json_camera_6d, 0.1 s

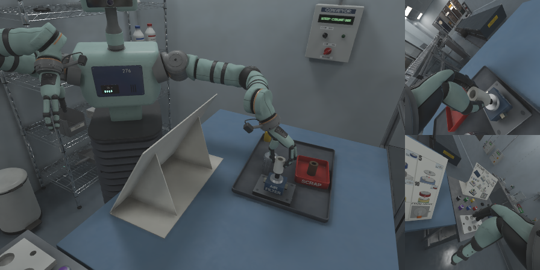R -379 -48 704, -2 86 50, 19 50 -85, 81, tips 13 -10 103, 18 89 104, 3 89 105. L 240 82 820, -2 86 50, -89 -24 37, 23, tips 13 -21 104, 21 -57 105, 5 -56 105. Base. Camera 1454, 2 -86 -50
{"right": {"position": [-0.379, -0.048, 0.704], "rotation": [0.982, -0.075, 0.175, 0.189, 0.499, -0.846], "gripper": 0.081, "thumb": [0.013, -0.010, 0.103], "index": [0.018, 0.089, 0.104], "middle": [0.003, 0.089, 0.105]}, "left": {"position": [0.240, 0.082, 0.820], "rotation": [-0.446, 0.443, -0.778, -0.895, -0.243, 0.375], "gripper": 0.023, "thumb": [0.013, -0.021, 0.104], "index": [0.021, -0.057, 0.105], "middle": [0.005, -0.056, 0.105]}, "base": [0.000, 0.000, 0.000]}

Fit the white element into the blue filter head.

{"right": {"position": [-0.378, -0.048, 0.704], "rotation": [0.982, -0.075, 0.175, 0.189, 0.499, -0.846], "gripper": 0.081, "thumb": [0.013, -0.010, 0.103], "index": [0.018, 0.089, 0.104], "middle": [0.003, 0.089, 0.105]}, "left": {"position": [0.240, 0.092, 0.826], "rotation": [-0.446, 0.442, -0.778, -0.894, -0.244, 0.375], "gripper": 0.008, "thumb": [0.015, -0.035, 0.100], "index": [0.019, -0.050, 0.103], "middle": [0.005, -0.050, 0.103]}, "base": [0.000, 0.000, 0.000]}
